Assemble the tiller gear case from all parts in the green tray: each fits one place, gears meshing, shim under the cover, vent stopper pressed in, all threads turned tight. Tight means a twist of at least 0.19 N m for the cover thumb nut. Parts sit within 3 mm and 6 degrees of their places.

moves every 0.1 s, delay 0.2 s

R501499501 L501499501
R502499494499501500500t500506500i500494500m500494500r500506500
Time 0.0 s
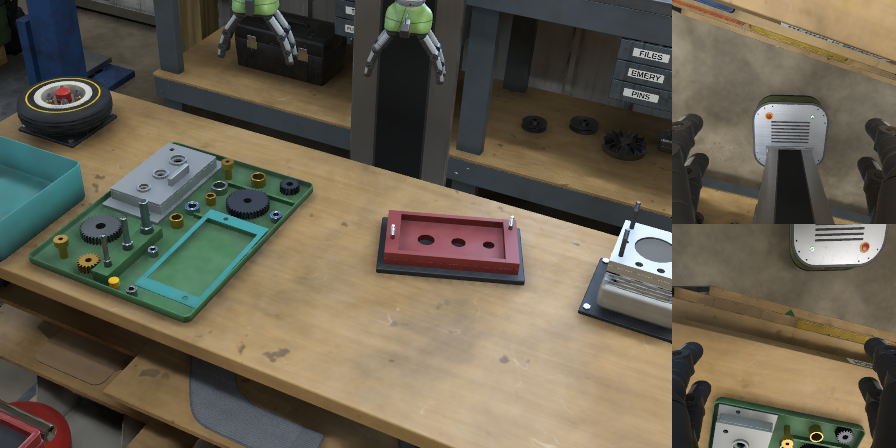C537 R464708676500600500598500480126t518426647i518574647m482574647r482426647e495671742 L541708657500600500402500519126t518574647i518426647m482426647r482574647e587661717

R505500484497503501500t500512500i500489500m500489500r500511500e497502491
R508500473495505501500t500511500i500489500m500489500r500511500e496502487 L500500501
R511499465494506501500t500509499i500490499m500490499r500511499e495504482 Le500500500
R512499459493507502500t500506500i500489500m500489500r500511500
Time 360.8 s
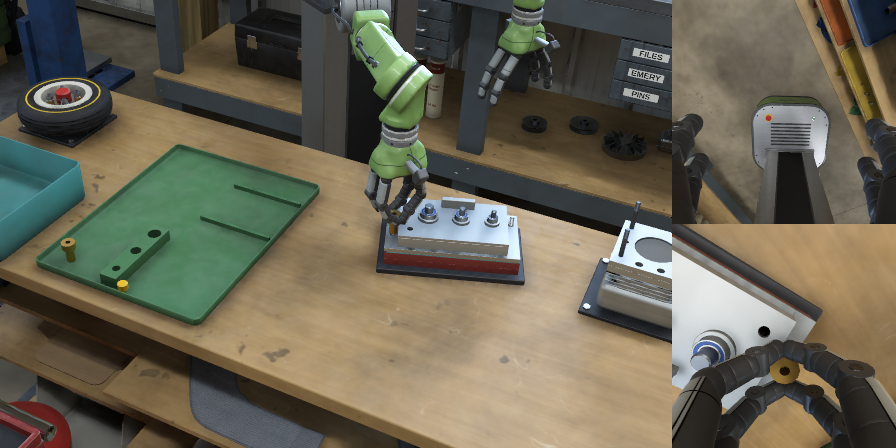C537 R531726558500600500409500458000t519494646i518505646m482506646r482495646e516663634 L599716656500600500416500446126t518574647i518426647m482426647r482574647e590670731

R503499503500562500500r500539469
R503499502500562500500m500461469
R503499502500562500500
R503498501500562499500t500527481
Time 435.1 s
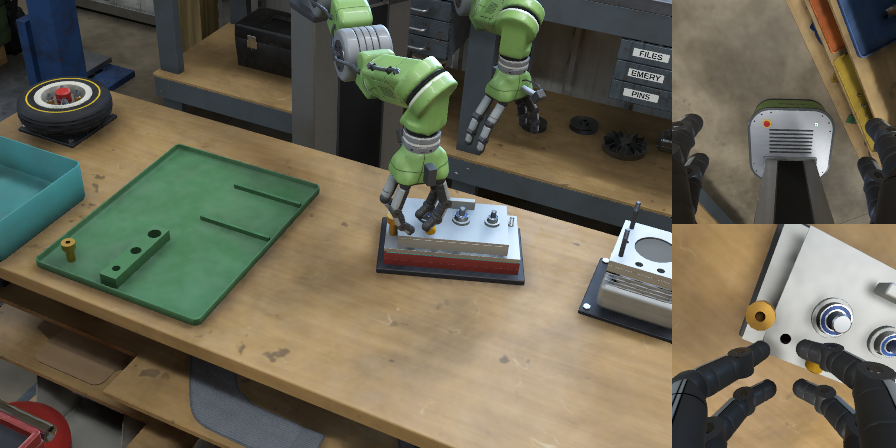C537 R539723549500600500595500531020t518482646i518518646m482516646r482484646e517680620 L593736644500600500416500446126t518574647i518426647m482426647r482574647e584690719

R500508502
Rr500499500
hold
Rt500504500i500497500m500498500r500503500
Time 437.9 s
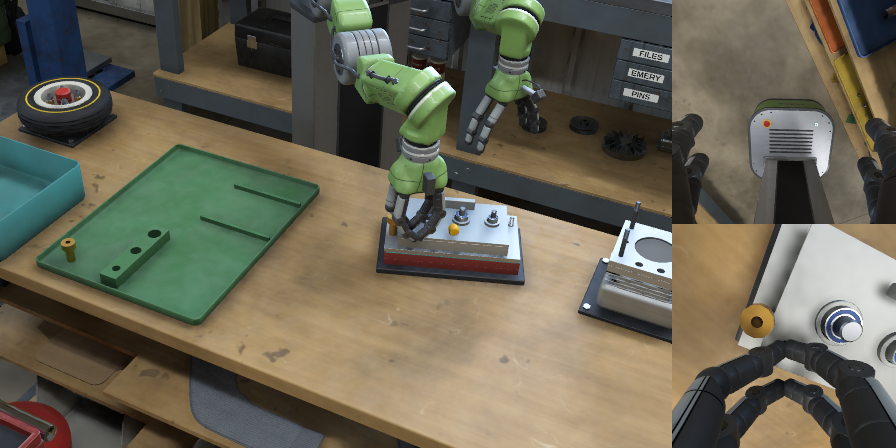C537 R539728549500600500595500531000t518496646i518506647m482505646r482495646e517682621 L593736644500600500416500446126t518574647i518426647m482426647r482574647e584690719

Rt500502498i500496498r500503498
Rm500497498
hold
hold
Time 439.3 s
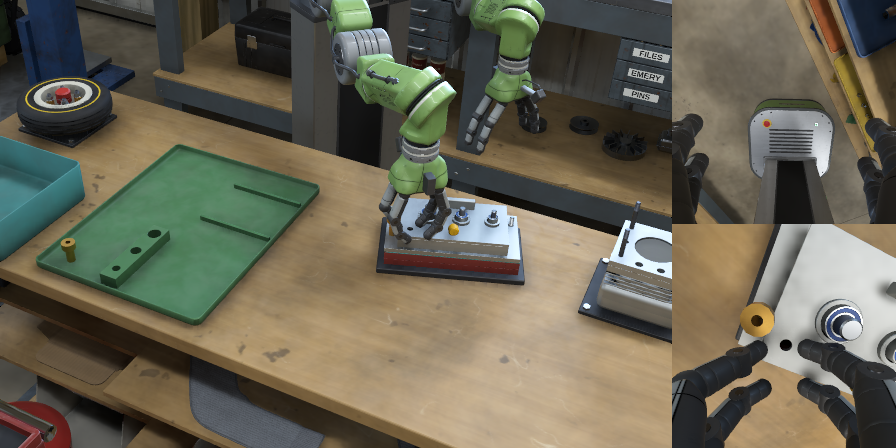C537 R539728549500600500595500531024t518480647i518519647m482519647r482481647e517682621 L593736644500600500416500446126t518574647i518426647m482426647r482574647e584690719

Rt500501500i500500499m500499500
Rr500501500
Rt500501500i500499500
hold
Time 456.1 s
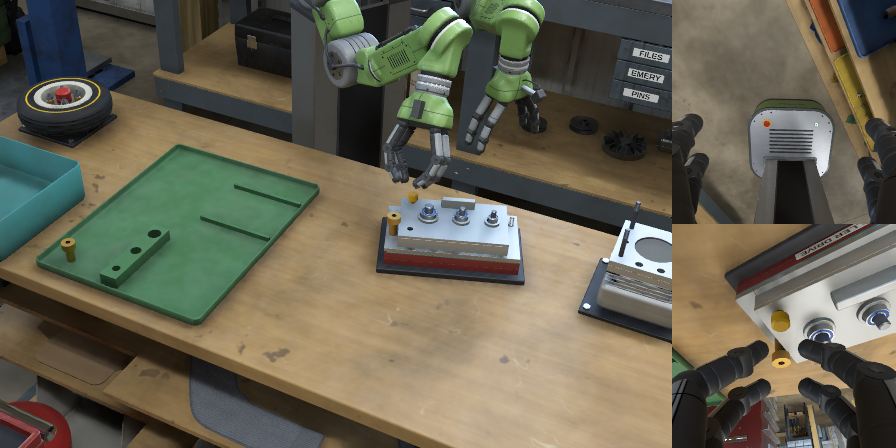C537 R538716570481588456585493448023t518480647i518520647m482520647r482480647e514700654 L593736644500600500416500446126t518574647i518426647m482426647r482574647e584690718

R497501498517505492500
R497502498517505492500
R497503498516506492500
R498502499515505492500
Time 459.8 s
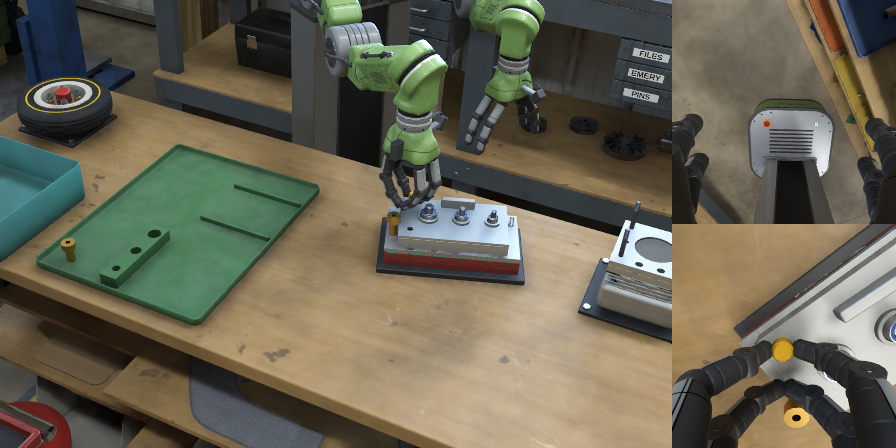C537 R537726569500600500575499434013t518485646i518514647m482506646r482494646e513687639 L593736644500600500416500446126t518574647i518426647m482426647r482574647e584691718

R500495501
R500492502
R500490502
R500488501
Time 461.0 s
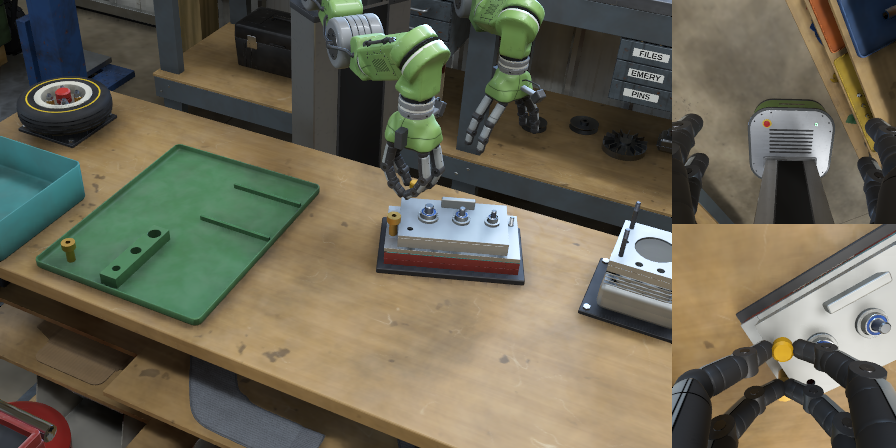C537 R538719567501600500583499444013t518485646i518514647m482505646r482494646e514682636 L593736644500600500416500446126t518574647i518426647m482426647r482574647e584691718

R502499489499482500500
R501499489499482500500
R501498488499482500500
R501499489500482500500
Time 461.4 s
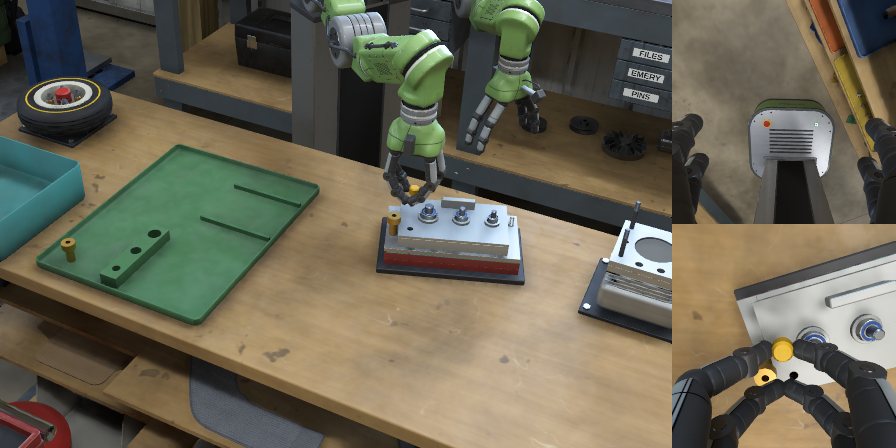C537 R538719562500600500594500467013t518485646i518514647m482505646r482494646e515679632 L593736644500600500416500446126t518574647i518426647m482426647r482574647e584691718

R502500489500482500500
R502500488499482500500
R501500488499482500500
R501502489499482500500
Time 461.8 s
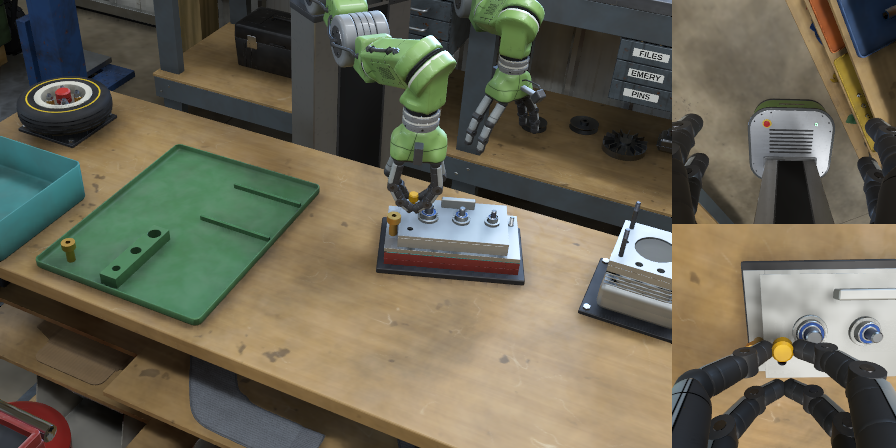C537 R539719556500600500600500493013t518485646i518514647m482505646r482494646e516677628 L593736644500600500416500446126t518574647i518426647m482426647r482574647e584691718

R501504489500482500500
R501505491500485500500
R501506493499488500500
R500508496499492500500
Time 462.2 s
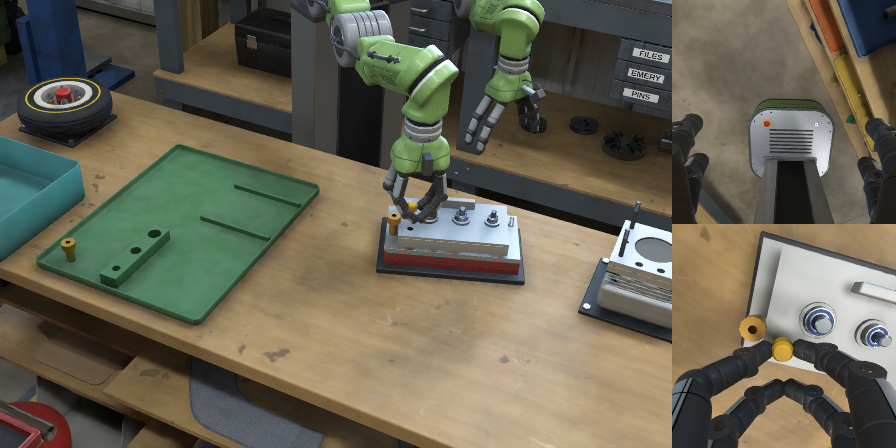C537 R539720552500600500599500516013t518485646i518514647m482505646r482494646e516674623 L593736644500600500416500446126t518574647i518426647m482426647r482574647e584691718

R500508498499496499500
hold
R500501501
hold
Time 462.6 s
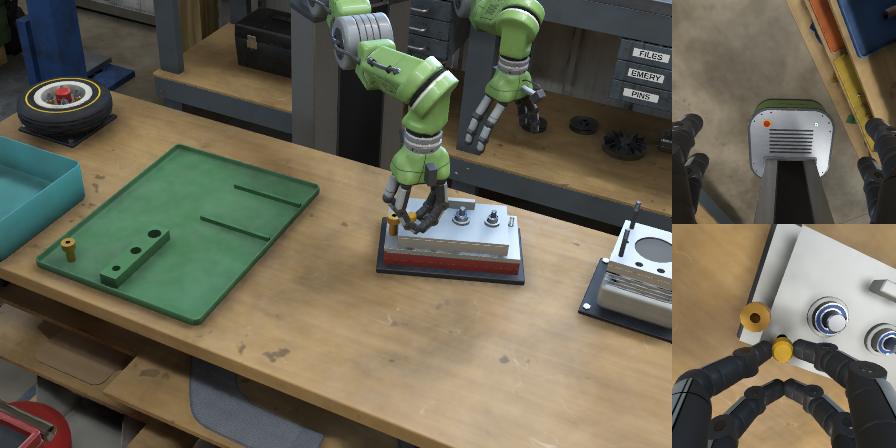C537 R539724549501600500596500528013t518485646i518514647m482505646r482494646e517675622 L593736644500600500416500446126t518574647i518426647m482426647r482574647e584691718

hold
R499502501500500499500
R499505502501500499500
R499505502501500499500
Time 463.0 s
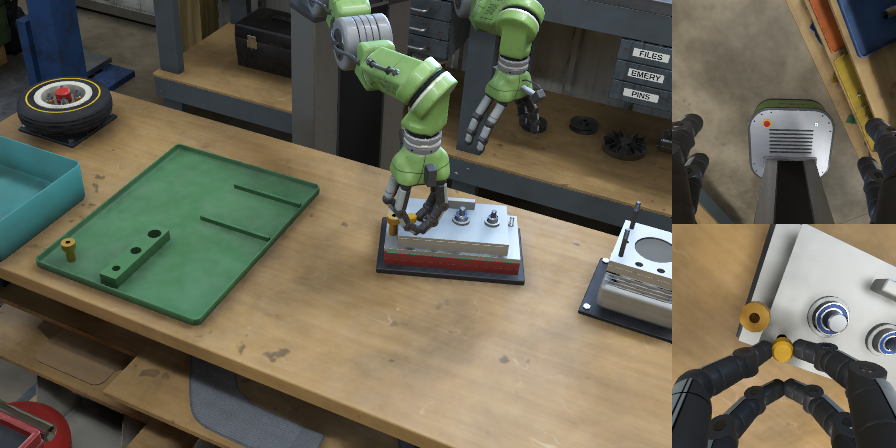C537 R539724549501600499596499528013t518485646i518514647m482505646r482494646e516675622 L593736644500600500416500446126t518574647i518426647m482426647r482574647e584691718

R500504501
R500503501
R500503501
hold
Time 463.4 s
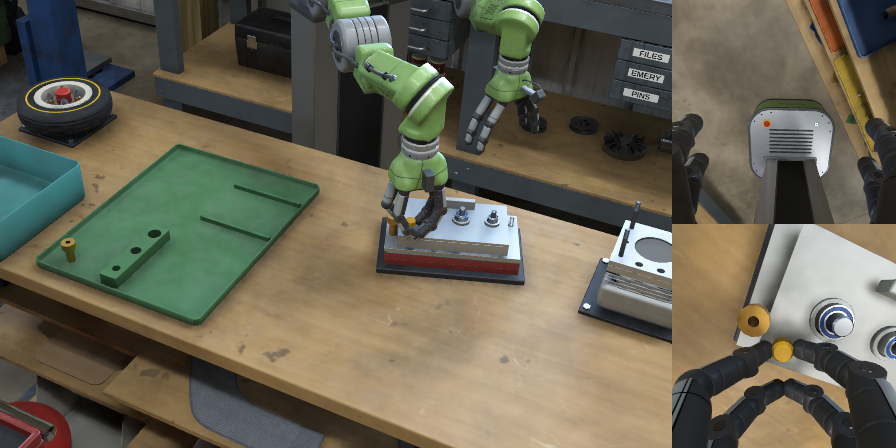C537 R539727549502600501596498528013t518485646i518514647m482505646r482494646e516676622 L593736644500600500416500446126t518574647i518426647m482426647r482574647e584691718

hold
hold
Rt500505498i500494498m500495498r500505498
Rt500501500i500499500m500499500r500501500
Rt500499500i500501500m500501500r500499500
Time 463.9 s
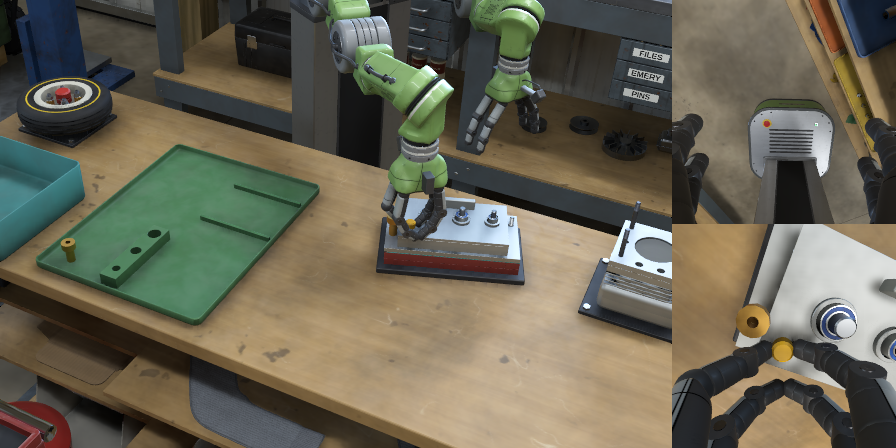C537 R539727549502600500596498528013t518485646i518514647m482505646r482494646e516677622 L593736644500600500416500446126t518574647i518426647m482426647r482574647e584691718

Rt500498500i500501500m500502500r500498500
Rt500498499i500502499m500502499r500498499
Rt500497500i500503500m500503500r500497500
Rt500495500i500504500m500509500r500490500
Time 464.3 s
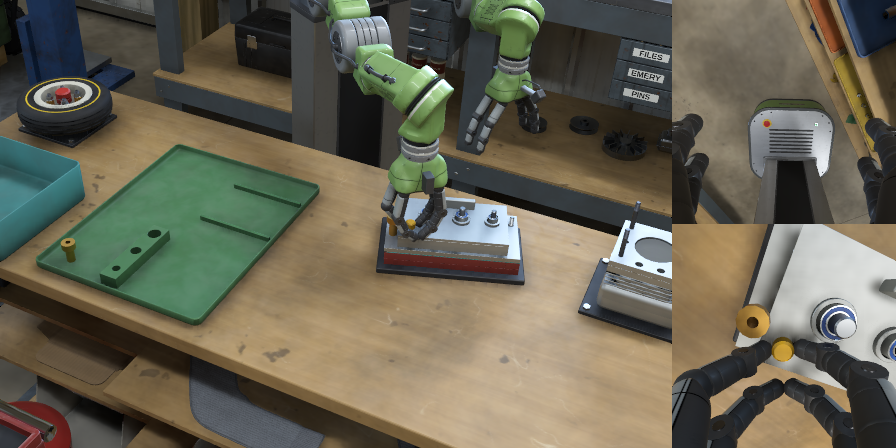C537 R539727549502600500596498528017t518483647i518516647m482507646r482492646e516677622 L593736644500600500416500446126t518574647i518426647m482426647r482574647e584691718

Rt500498501i500503500m500510501
Rt500501500
Rr500496501
Rm500502500
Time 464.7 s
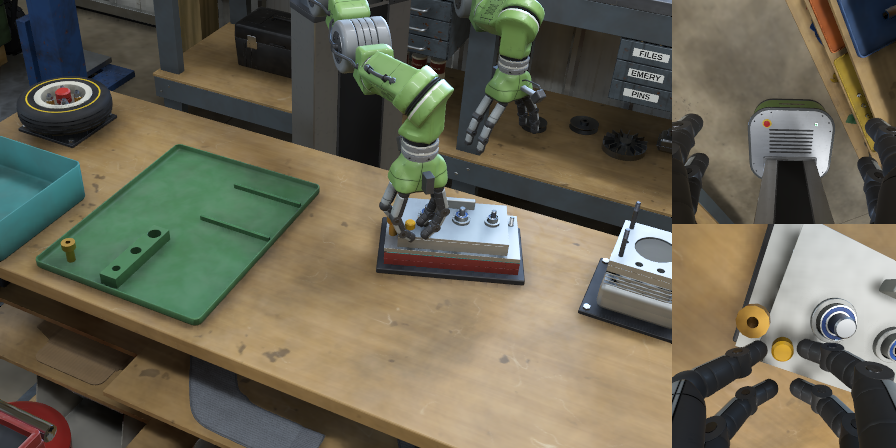C537 R539727549502600500596498528024t518479647i518519647m482514646r482485646e516677622 L593736644500600500416500446126t518574647i518426647m482426647r482574647e584691718

hold
Ri500499500m500501500
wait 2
R500497502
R500494502
R500492501500500501500
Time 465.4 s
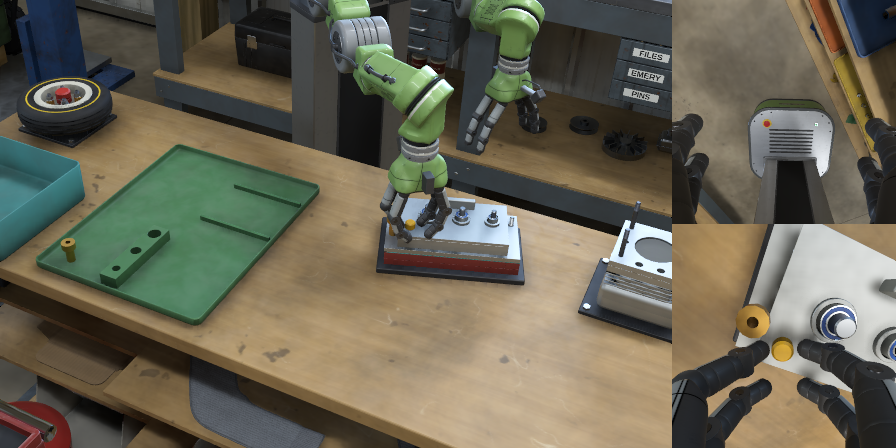C537 R539727549502600500596498528022t518481646i518519647m482519647r482481647e516677622 L593736644500600500416500446126t518574647i518426647m482426647r482574647e584691718

R500490500499499502500
R500490501
R500491502500500501500
hold
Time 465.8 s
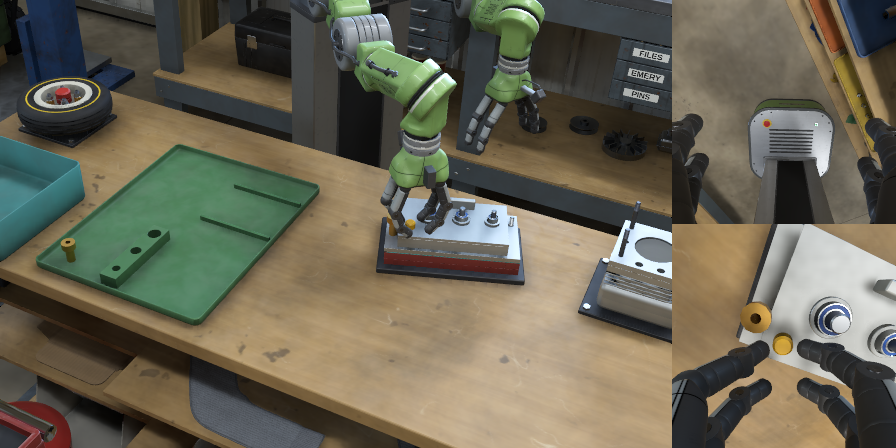C537 R539724549501600500596500529022t518481646i518519647m482519647r482481647e516676622 L593736644500600500416500446126t518574647i518426647m482426647r482574647e584691718

hold
R500499501
Rt500503500i500497500m500497500r500503500
Rt500505500i500495500m500495500r500506500
Ri500494500m500495500
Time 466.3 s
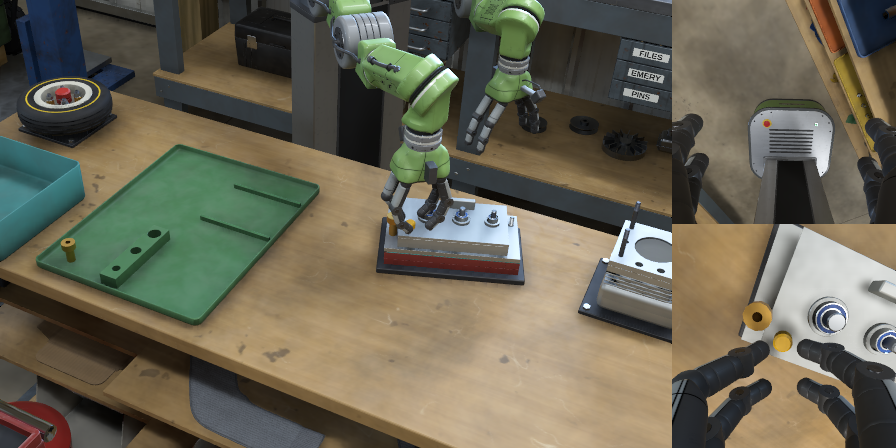C537 R539723549500600500596500529022t518481646i518519647m482519647r482481647e517674622 L593736644500600500416500446126t518574647i518426647m482426647r482574647e584691718

Rt500505500i500494500m500495500r500506500
Rt500505500i500494500m500495500r500506500
Rt500505500i500494500m500495500r500506500
Rt500505500i500494500m500494500r500506500
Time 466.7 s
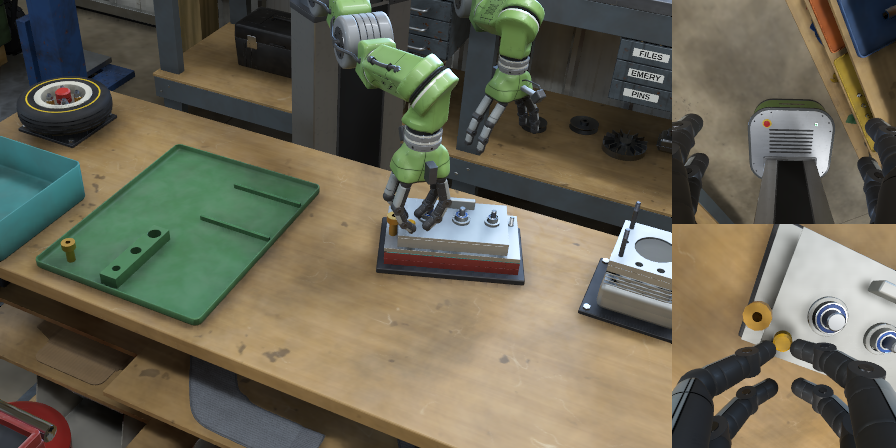C537 R539722549500600500596500529009t518487647i518512647m482513647r482488647e517674622 L593736644500600500416500446126t518574647i518426647m482426647r482574647e584691718

Rt500505500i500494500m500494500r500506500
Rt500505500m500495500
Rt500505498i500492497m500492497r500508497
Rt500506497i500489495m500490495r500510495
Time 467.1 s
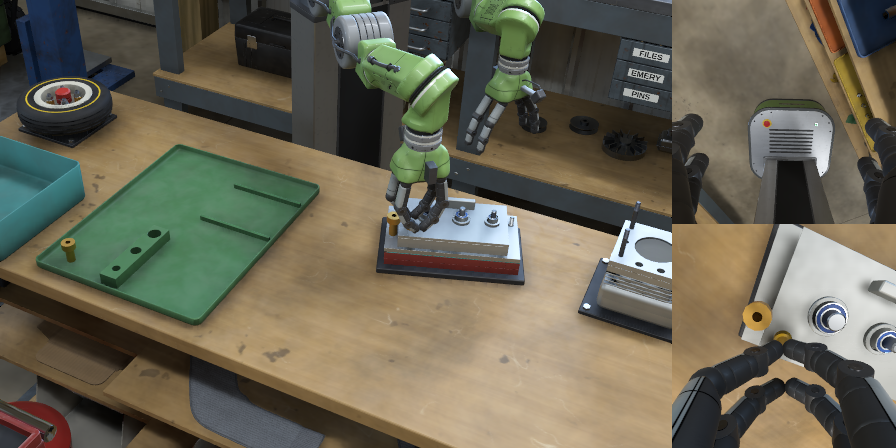C537 R539723549500600500596500529000t518493647i518507647m482508647r482493647e517674622 L593736644500600500416500446126t518574647i518426647m482426647r482574647e584691718

Rt500504498i500493497m500494497r500507497
Rt500505498i500493497m500493497r500507497
hold
R499501501
R499503501t500504498m500494497r500506497
R500504501i500494497
R500505501
R500507501t500504498
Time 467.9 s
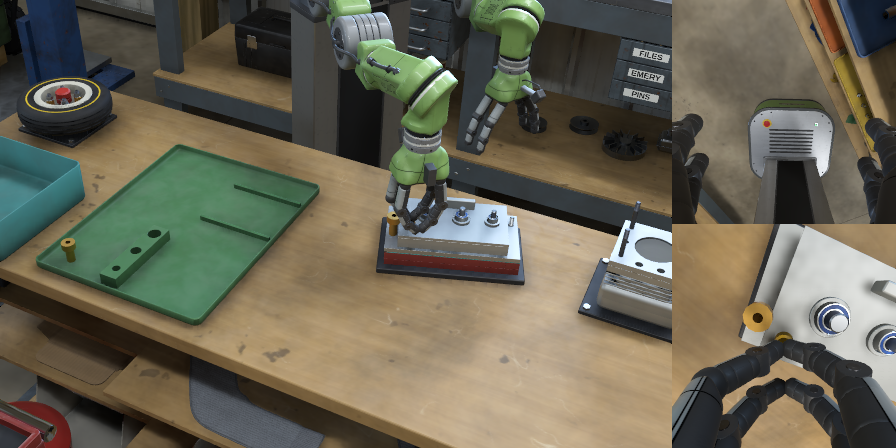C537 R539724549500600500596500529000t518494647i518506647m482507647r482494647e517675622 L593736644500600500416500446126t518574647i518426647m482426647r482574647e584691718

R499510501t500503498i500495498r500505497
R499514501t500506497i500491497m500491496r500510496
R499517501i500491497
R499521501500500500500t500507498m500490496
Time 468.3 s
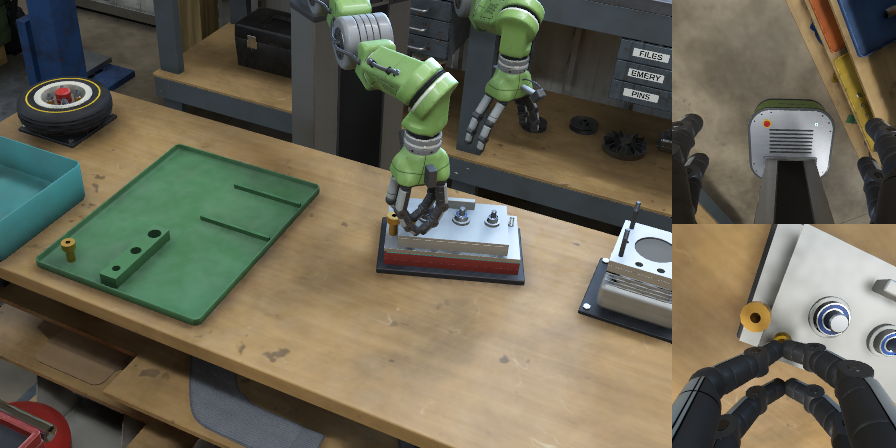C537 R539724549500600500596500529000t518493646i518505646m482507647r482494647e517675621 L593736644500600500416500446126t518574647i518426647m482426647r482574647e584691718

R498523501t500508498i500491497
R498524501r500511496
Ri500491498
hold
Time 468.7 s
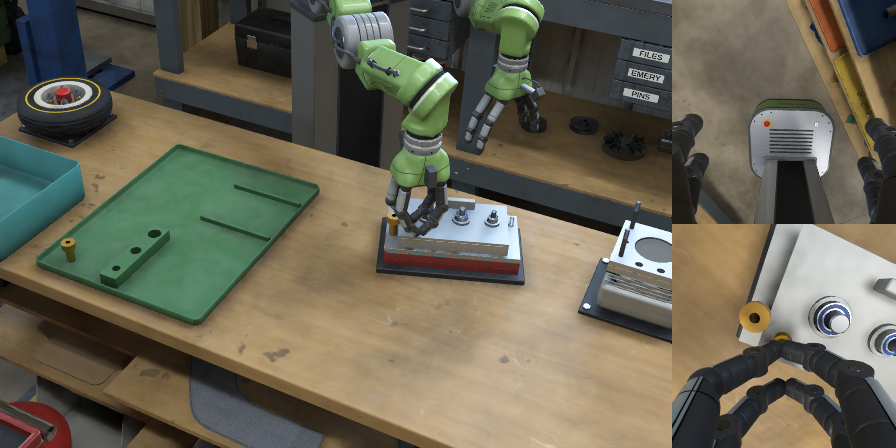C537 R539725549500600499596500529000t518492646i518504645m482506647r482495647e517675621 L593736645500600500416500446126t518574647i518426647m482426647r482574647e584691718

hold
R499525501
R499526501
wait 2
R499521501
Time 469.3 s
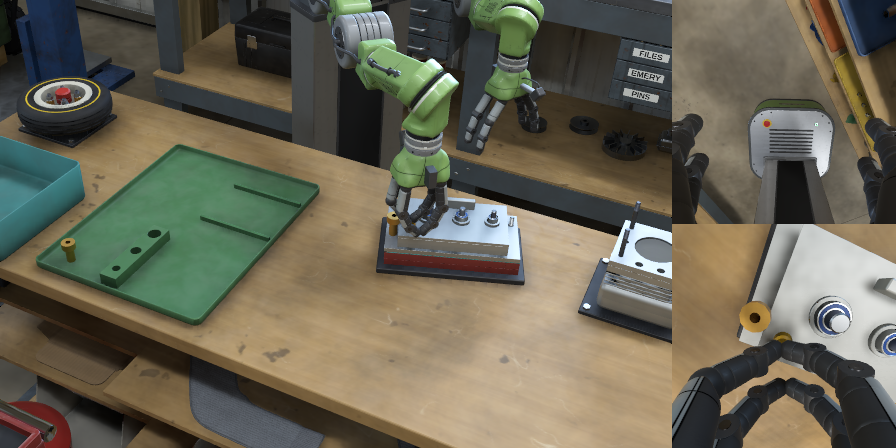C537 R539725549500600499596500529000t519493646i518504645m482507647r482495647e517675620 L592736645500600500416500446126t518574647i518426647m482426647r482574647e584691718

R499515501
R499507501
R498500502
R498496502r500510495
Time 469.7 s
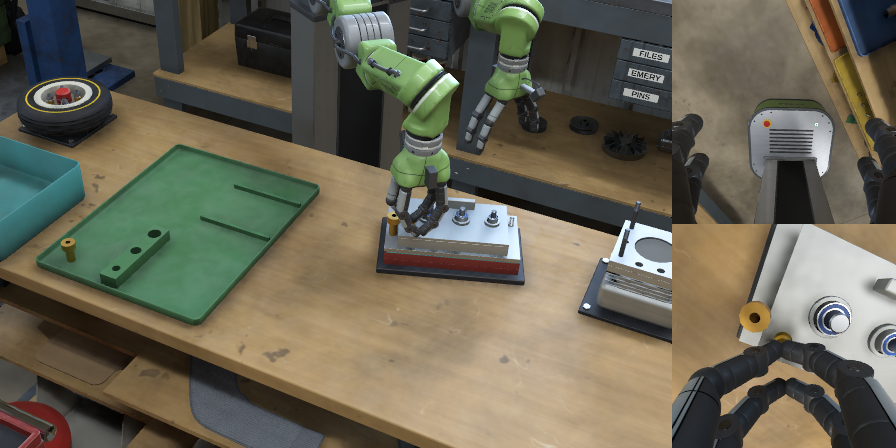C537 R539725549500600500596500529000t518493647i518504645m482507647r482495647e517675620 L593736644500600500416500446126t518574647i518426647m482426647r482574647e584691718

R499494502
R500494502t500503498i500496497m500495497r500504497
Rt500494499i500506499m500505499r500493499
Rt500488500i500513500m500512500r500486500
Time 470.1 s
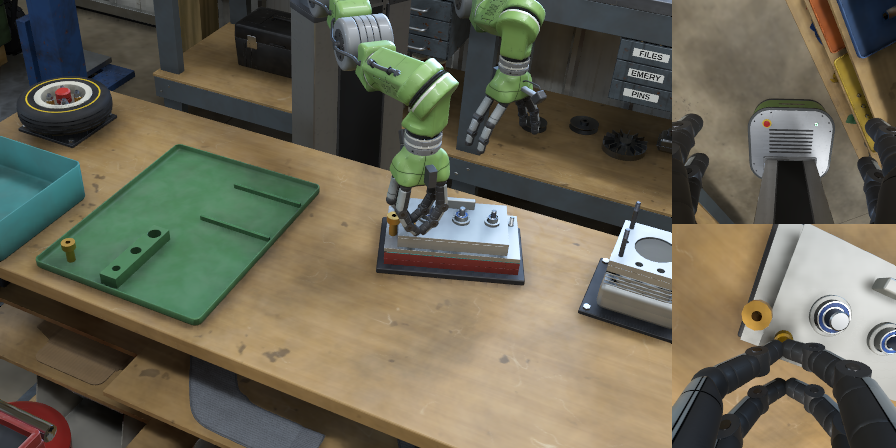C537 R539723549500600500596500529000t518494647i518505647m482507647r482495647e517675621 L593736643500600500416500446126t518574647i518426647m482426647r482574647e584691718

Rt500488500i500514500m500512500r500487500
hold
Ri500505500
Rr500498500
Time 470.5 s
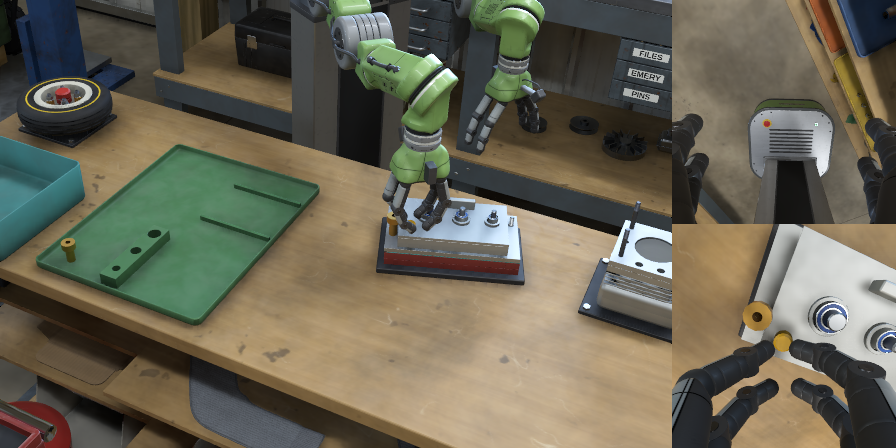C537 R539723549500600500596500529011t518485647i518512646m482513646r482487647e517675622 L593736644500600500416500446126t518574647i518426647m482426647r482574647e584691718

R499500502
R499504502
R500509501
R500510501
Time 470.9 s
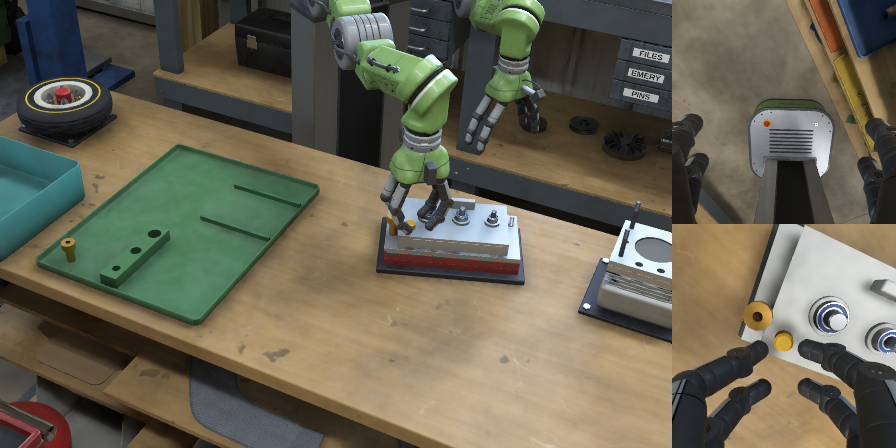C537 R539723549500600500596500529023t518480647i518519646m482519646r482481647e517675622 L593736644500600500416500446126t518574647i518426647m482426647r482574647e584691718

R500508501
hold
R500501501
hold
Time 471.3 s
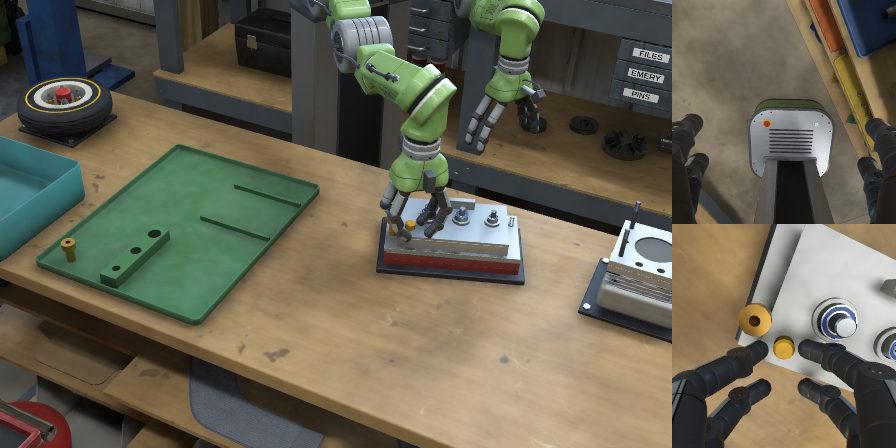C537 R539727549500600500596500529023t518480647i518519646m482519646r482481647e516677622 L593736644500600500416500446126t518574647i518426647m482426647r482574647e584691718

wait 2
R500500502t500503500i500498500m500498500r500503500
Rt500505500i500496500m500496500r500505500
Ri500495500m500496500r500505500
Rt500505500i500495500m500495500r500505500
R500499501t500501500i500495500m500495500r500505500
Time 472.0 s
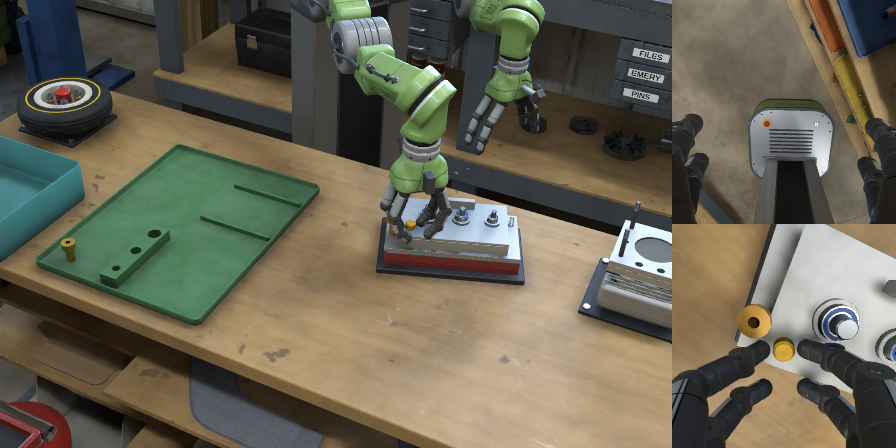C537 R539727549500600500596500529019t518483647i518518646m482518646r482483647e516677622 L593736644500600500416500446126t518574647i518426647m482426647r482574647e584691718

Ri500501500r500505500
Rm500495500r500506500
Rt500500499i500501499m500495500r500506499
Rm500495500r500506500
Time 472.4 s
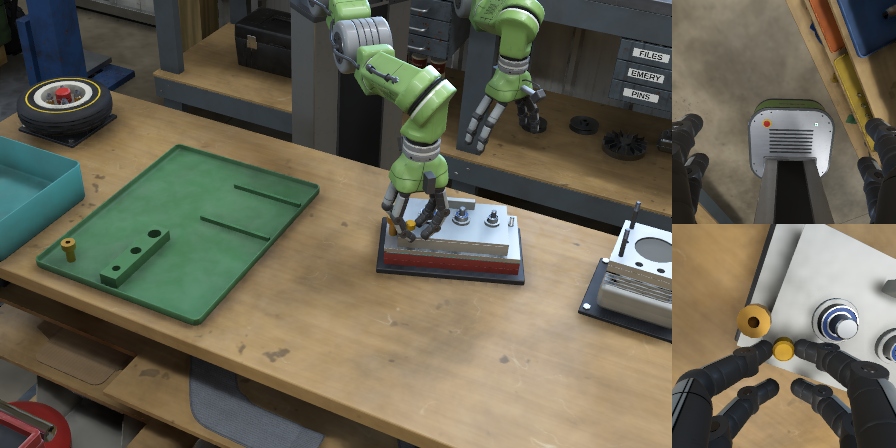C537 R539727549500600500596500529016t518484647i518516647m482512646r482488647e516677622 L593736644500600500416500446126t518574647i518426647m482426647r482574647e584691718

Rm500495500
Rt500503500i500496499m500496499r500503499
Rt500510497i500486495m500487494r500513493
Rt500516493i500477490m500478487r500522487
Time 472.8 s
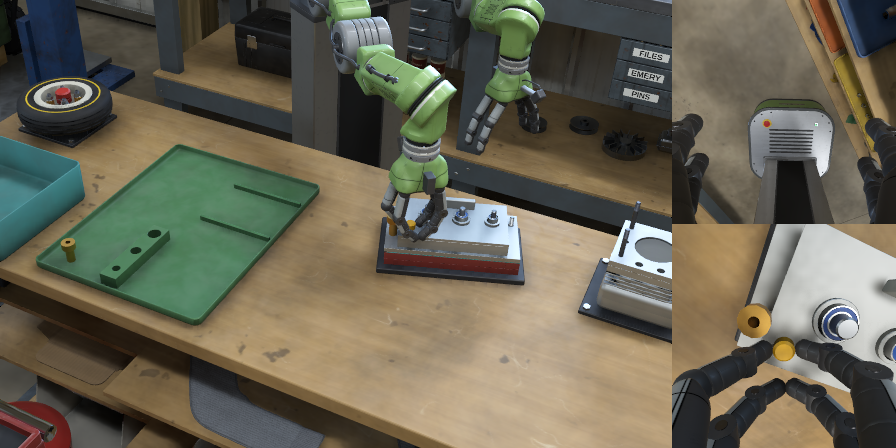C537 R539727549500600500596500529016t518484646i518517646m482508647r482494647e516677622 L593736644500600500416500446126t518574647i518426647m482426647r482574647e584691718

Rt500518492i500475488m500475485r500524485
Rt500518492i500475488r500524486
R500497501
hold
R500496501i500475488
R500495501
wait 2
R501497501
R501499501t500513494i500480491m500482490r500518490
Rt500505498i500493497m500493497r500507497
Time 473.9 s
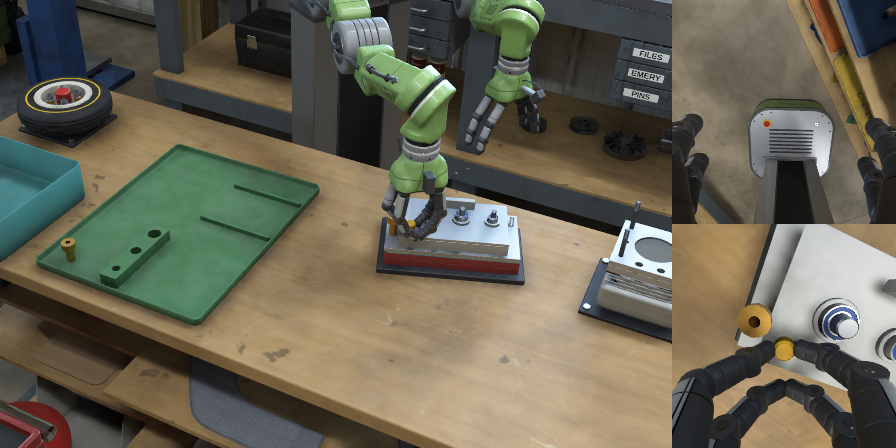C537 R539727549500600500596500529012t518487646i518515646m482506646r482496646e516677622 L593736643500600500416500446126t518574647i518426647m482426647r482574647e584691718

Rt500499500i500501500m500501500r500499500
Rt500499500i500501500m500501500r500499500
Rt500499500i500502500m500501500r500498500
Rt500498500i500502500m500502500r500498500
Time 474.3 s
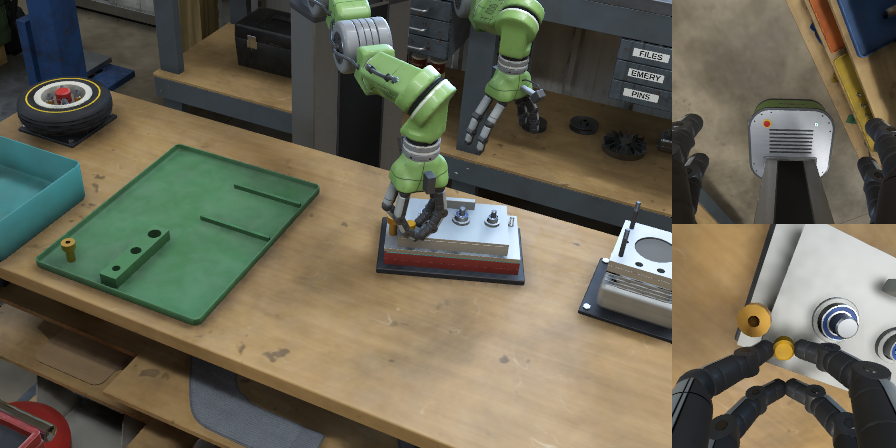C537 R539727549500600499596500529015t518485647i518516646m482508646r482494646e516677622 L592736644500600500416500446126t518574647i518426647m482426647r482574647e584691718

Rt500495500i500506500m500507500r500493500
Rt500493499m500511500r500488500
Rt500496499i500503500m500510500r500488500
Rt500499500i500499500
Rt500502500i500499500
